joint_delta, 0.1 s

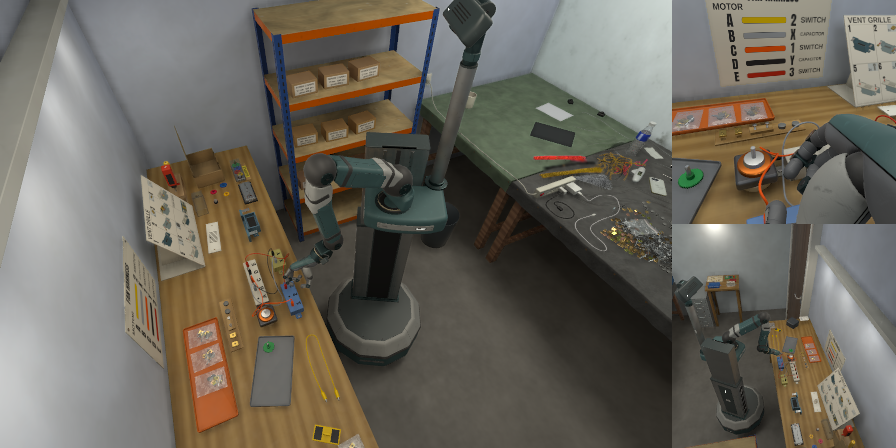R joints 57 55 138 -65 54, 328 -348 137, 64 -8 -77, -13 -99 0, 14, tips 17 26 106, 17 68 108, 7 44 74. Torso joints 794. Base. Camera 1029 -130 1311, -66 -6 -75, -9 100 0

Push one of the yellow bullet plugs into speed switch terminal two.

R500500500500499499t500500500i500500500m500500500 B500500503
